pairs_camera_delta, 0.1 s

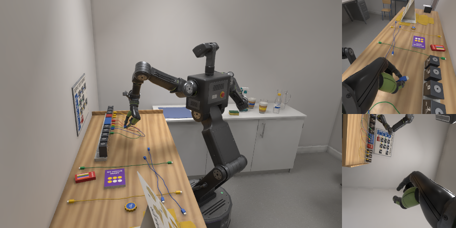R 305 -327 2203, -82 6 57, -57 -14 -81, 7, tips 15 31 124, 15 63 126, 7 43 74, -10 40 66, -21 39 60. L -290 75 1602, -54 84 2, -67 -44 59, 2, tips 16 -34 124, 16 -58 126, 6 -45 63, -10 -43 56, -22 -42 51. Base. Camera 781, 3 -94 -35

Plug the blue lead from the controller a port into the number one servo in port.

R: position x=+0 y=+0 z=+0 rotation rx=-0.1 ry=+0.0 rz=+0.0 grip=-1 thumb thumb_x=+0 thumb_y=+1 thumb_z=+0 index index_x=+0 index_y=+0 index_z=+0 middle middle_x=+0 middle_y=+0 middle_z=+0 ring ring_x=+0 ring_y=+0 ring_z=+0 little little_x=+0 little_y=+0 little_z=-1 | L: position x=-22 y=+9 z=+13 rotation rx=-2.2 ry=+9.0 rz=+1.3 grip=-2 thumb thumb_x=+2 thumb_y=-14 thumb_z=-5 index index_x=+2 index_y=+14 index_z=-5 middle middle_x=+0 middle_y=+0 middle_z=+0 ring ring_x=+0 ring_y=+0 ring_z=+0 little little_x=+1 little_y=+0 little_z=+0 | base forward=+0 left=+0 turn_left=+0.0
